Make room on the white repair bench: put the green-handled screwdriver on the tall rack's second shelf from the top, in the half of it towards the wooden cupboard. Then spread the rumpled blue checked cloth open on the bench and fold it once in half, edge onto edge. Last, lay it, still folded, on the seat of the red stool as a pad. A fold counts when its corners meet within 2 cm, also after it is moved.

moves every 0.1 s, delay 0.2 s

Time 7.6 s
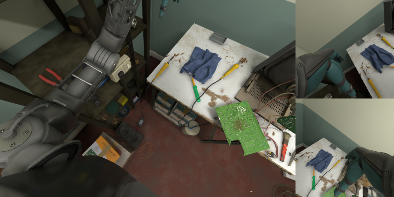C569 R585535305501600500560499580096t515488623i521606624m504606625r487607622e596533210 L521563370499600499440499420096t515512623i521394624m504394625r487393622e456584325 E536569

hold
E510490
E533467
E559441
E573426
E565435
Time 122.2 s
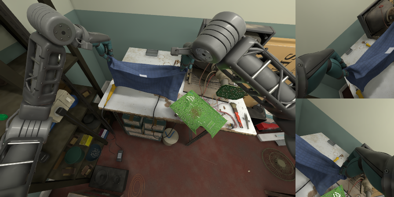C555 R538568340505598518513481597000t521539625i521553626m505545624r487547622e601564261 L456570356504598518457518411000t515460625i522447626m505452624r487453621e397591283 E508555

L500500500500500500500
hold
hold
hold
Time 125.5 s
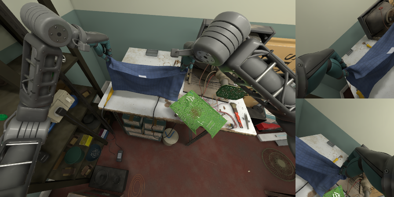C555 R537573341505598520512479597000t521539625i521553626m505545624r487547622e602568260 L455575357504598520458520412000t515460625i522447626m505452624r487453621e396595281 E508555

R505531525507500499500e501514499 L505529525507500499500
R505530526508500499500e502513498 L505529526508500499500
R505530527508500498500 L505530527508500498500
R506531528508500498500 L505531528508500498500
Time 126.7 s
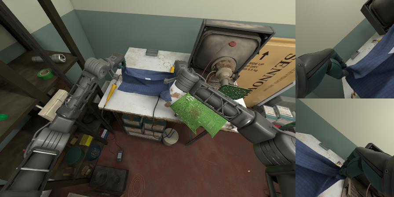C555 R544610376511586550510449585000t521539625i521553626m505545624r487547622e596587262 L462612392510586550459549423000t515459625i522447626m505452624r487453621e405613276 E508555

R504524523506500499500 L504525524505500499500
R505524523505500499500 L504524524506499499500
R505523524506500499500 L504524524506499499500
R505525524506500499500 L506525523506500499500
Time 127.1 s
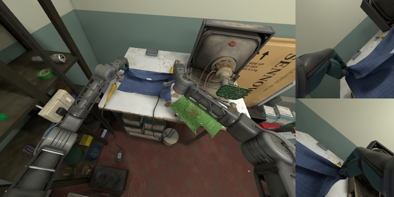C555 R546620386512581557509442581000t521539625i521553626m505545624r487547622e590593264 L464622402512582556460556427000t515459624i522447627m505452624r487453621e412614278 E508555

R504523522505500499500t501544473i496469483 L505523522505500499500t506456473i496530484
R502514514503500500500t498531484i498480491m500500498r500507501 L502515514t504469484i498519491m499501498r499493501
Rt495503497i500505500m499517502r499517501 L501505506t501498497i499497498m499486501r499485501
R501500500t493482500i500519499m499530503r500525500 Lt500520500i500482499m499476502r499478500
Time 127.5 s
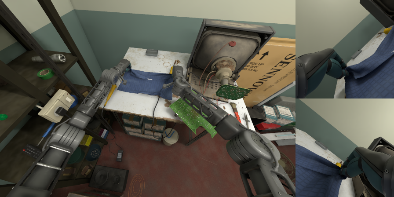C555 R548630396513577562508437577000t522539625i521553626m505545624r487547622e581597266 L466632412513577562461562431000t515459624i522446627m505452624r487453622e419611281 E508555

Rt493477500i500521499m500525501r500518500 Lt501525501i501480500r500478500
Rt496477500i500519498m500517499r501509499 Lt500524501i500481499m500482500r501487499
Rt499491500i500507499m500505499r501506499 Lt500510500i500492499m500493500r501493500
Ri500501500m500501500 Lt500502500i500499499
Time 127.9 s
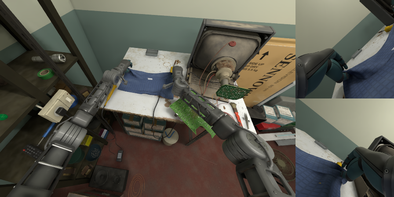C555 R548630396513577563508436576033t515523624i521571626m504572626r487570623e581597266 L466632412512577563462562432031t515476625i521429626m504430625r486429622e419611282 E508555

Lt500499500
Rt501501500 Lm500501500
hold
hold
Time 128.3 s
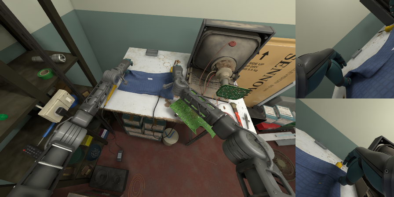C555 R548630396513577563508436576041t515518624i521575625m504575625r488575622e581597266 L466632412512577563462562432041t515481624i521425625m504425625r487425622e419611282 E508555

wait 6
R500498500e501495502 L500497499
R499486498496500501500 L499485497496500501500
R499472496491500501500 L499472495491500502500
R498469492487500502500 L498467493487500502500
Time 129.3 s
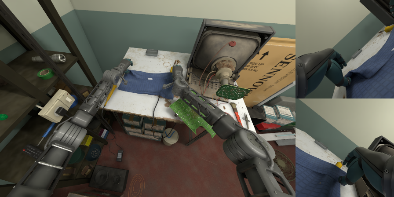C555 R548628396513578561508437578041t515519624i521575625m504575625r488575622e582595267 L466630411512578561461560430040t515481624i521426625m504426625r487425622e418611282 E508555

R498475488484500503500 L497474489485499502500
R497486483483500503500 L496485483483499503500
R496494480483500503500 L495494480482498503500
R497499479482500503500 L495500480482498503500
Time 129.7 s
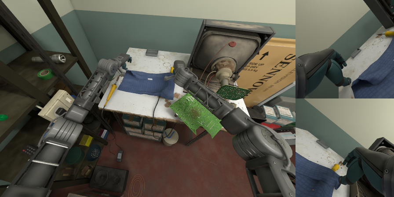C555 R547618390510589544511455589041t515519624i521575625m504575625r488575622e585587267 L465620406509589544460544419040t515481624i521426625m504426625r487425622e416605284 E508555

R497500480482500504500e502488501 L495501481483498502500
R497501481483500504500 L495502481483498503500
R497502480483500503500 L495502481483498503500
R497503480482500503500 L496502480483498503500
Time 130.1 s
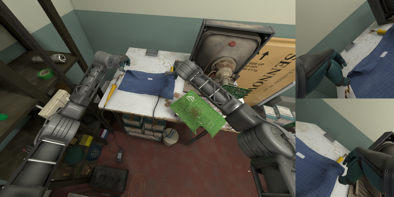C555 R546619381505598522512478597041t515519624i521575625m504575625r488575622e586582268 L462621397504598521462521410040t515481624i521426625m504426625r487425622e415601286 E508555

R497502481484500503500 L496502482484498502500
R498501488490500502500 L497501489489499501500
hold
R499500500499500500500 L500500499
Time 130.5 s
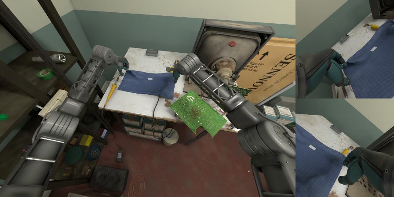C555 R544620373501600501513499599041t515519624i521575625m504575625r488575622e585581269 L460622390500600501463501407040t515481624i521426625m504426625r487425622e416597288 E508555

R500500500
R500502501i500499500r500499500 L499502502i500499500r500501500
R501510508500502500500t500507499i500496499m500498500 L499511510500497500500t500493499i500503500m500502500
R501520515500504500500t500501500i500499500m500500501 L499520519500493500500t500499500i500501500m500501500
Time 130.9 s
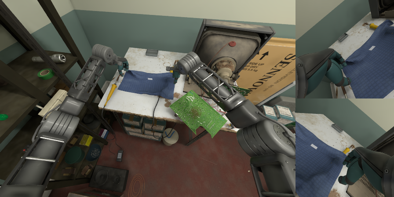C555 R544620373501600500513500599041t515519624i521574625m504575625r488575622e585581269 L460622390500600500463500407040t515481624i521425625m504426625r487425622e417597288 E508555

R502524519500505500500t500509499i500495500m500497500 L499525524500492500500t501491499i500504500m500503500
R502524519500505500500t500498501i500501501m500499500 L499524525500492500500t500502500i500500501m500499500
R501522515500504500500i500501500 L499521519500494501500m500499500
R501520511m500501500 L500518513501496501500t499505501m500499500
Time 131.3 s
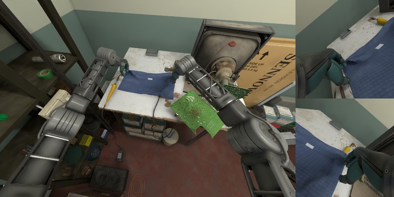C555 R545629380500600499519500598032t515525624i521571625m504573625r488574622e575583272 L460631398500600499473499404032t516475624i521428625m504428625r487426622e425593290 E508555

R501516506501501500500 L499515508501498500500
R501513503 L500514504
R500511502 L501511503
R500510502 L501510502
